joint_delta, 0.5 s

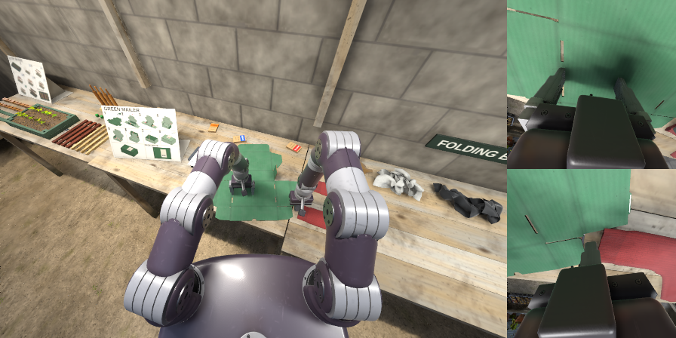R joints 3 44 30 96 1 10 -4, 417 -208 848, 1 0 -100, 0 -100 0, 0. L joints -16 66 9 75 0 29 17, 514 57 835, 0 0 -100, 1 -100 0, 94. Torso joints 782. Base. Head 0 51. Camera 15 -1 1652, 62 0 -78, 0 -100 0

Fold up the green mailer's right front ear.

R491536503473498490511500 L502513502491509492488500 T499 B500500500 E499500
